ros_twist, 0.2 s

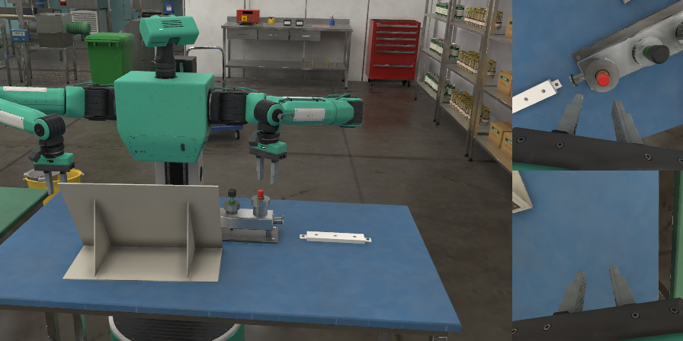R 422 -272 971, 0 1 -100, 0 -100 -1, 33. L 383 386 1029, 1 0 -100, -58 -81 0, 41. Base. Camera 1964 462 1634, -94 -7 -34, -8 100 2

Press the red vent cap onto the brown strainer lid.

right_twist: {linear: {x: -0.002, y: -0.001, z: 0.001}, angular: {x: 0.00, y: 0.00, z: 0.00}}
right_gripper: {position: 0.033}
left_twist: {linear: {x: -0.148, y: 0.142, z: 0.123}, angular: {x: 0.00, y: 0.00, z: 0.00}}
left_gripper: {position: 0.041}
cmd_vel: {linear: {x: 0.000, y: 0.000}, angular: {z: 0.00}}
